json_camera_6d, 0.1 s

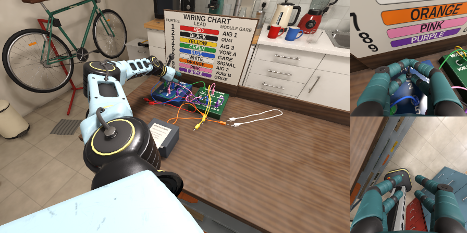R 430 385 83, 0 72 69, 18 68 -71, 25, tips 19 -20 131, 19 20 131, -19 20 131, -19 -20 131. L 13 -218 885, 55 3 83, 72 48 -50, 0, tips 18 5 130, 19 -4 130, -19 -10 131, -19 11 130. Base. Head 66 44. Camera 532, 0 -72 -69
{"right": {"position": [0.430, 0.385, 0.083], "rotation": [0.983, -0.127, 0.132, 0.183, 0.678, -0.712], "gripper": 0.025, "thumb": [0.019, -0.020, 0.131], "index": [0.019, 0.020, 0.131], "middle": [-0.019, 0.020, 0.131], "ring": [-0.019, -0.020, 0.131]}, "left": {"position": [0.013, -0.218, 0.885], "rotation": [0.411, -0.879, -0.244, 0.724, 0.477, -0.499], "gripper": 0.000, "thumb": [0.018, 0.005, 0.130], "index": [0.019, -0.004, 0.130], "middle": [-0.019, -0.010, 0.131], "ring": [-0.019, 0.011, 0.130]}, "base": [0.000, 0.000, 0.000], "head": [1.156, 0.760]}

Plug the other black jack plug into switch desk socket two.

{"right": {"position": [0.431, 0.385, 0.084], "rotation": [0.983, -0.127, 0.133, 0.183, 0.677, -0.712], "gripper": 0.025, "thumb": [0.019, -0.021, 0.131], "index": [0.019, 0.021, 0.130], "middle": [-0.019, 0.021, 0.131], "ring": [-0.019, -0.021, 0.131]}, "left": {"position": [0.013, -0.215, 0.888], "rotation": [0.413, -0.879, -0.238, 0.723, 0.476, -0.501], "gripper": 0.000, "thumb": [0.019, -0.018, 0.115], "index": [0.019, 0.030, 0.105], "middle": [-0.019, 0.025, 0.107], "ring": [-0.019, -0.023, 0.108]}, "base": [0.000, 0.000, 0.000], "head": [1.154, 0.760]}
